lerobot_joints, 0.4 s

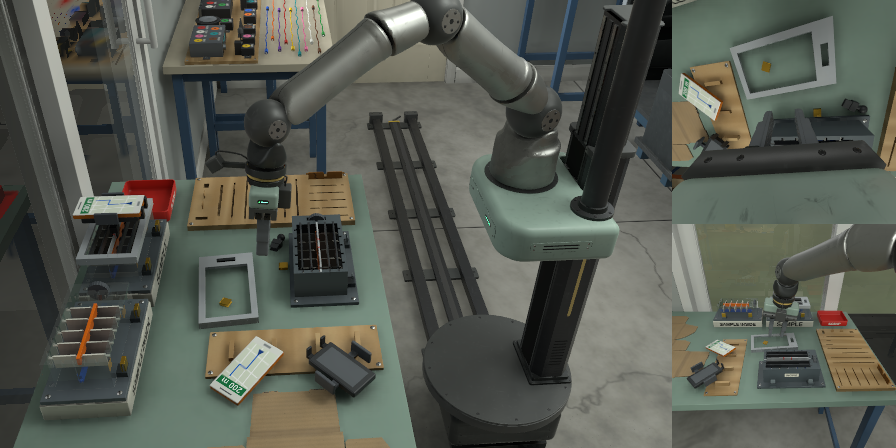R joints -23 44 7 71 1 57 30, 622 322 952, 9 15 -98, -4 -99 -16, 31. Torso joints 487. Base. Camera 571 1276 1674, -7 -81 -58, -100 8 1
{"j1.pos": -23.2, "j2.pos": 43.7, "j3.pos": 6.8, "j4.pos": 71.0, "j5.pos": 1.0, "j6.pos": 57.0, "j7.pos": 30.1, "grip.pos": 28, "t1.pos": 487.1, "forward.pos": 0.0, "left.pos": 0.0, "turn_left.pos": 0.0}

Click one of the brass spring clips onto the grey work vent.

{"j1.pos": -17.8, "j2.pos": 49.5, "j3.pos": 15.7, "j4.pos": 64.7, "j5.pos": -4.6, "j6.pos": 54.9, "j7.pos": -3.8, "grip.pos": 28, "t1.pos": 487.1, "forward.pos": 0.0, "left.pos": 0.0, "turn_left.pos": 0.0}
